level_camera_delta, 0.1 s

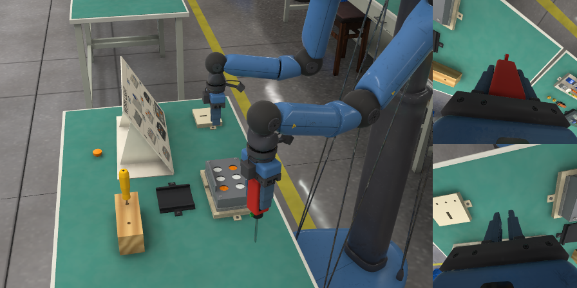R 6 978 1615, 0 100 0, 21 0 -98, 18. L 109 805 974, 0 100 0, 53 0 -85, 46. Base. Camera 1089, 1 56 83, 100 -1 0

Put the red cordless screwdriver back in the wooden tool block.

R500500500500500500500 L500499501500500500490 B501499499
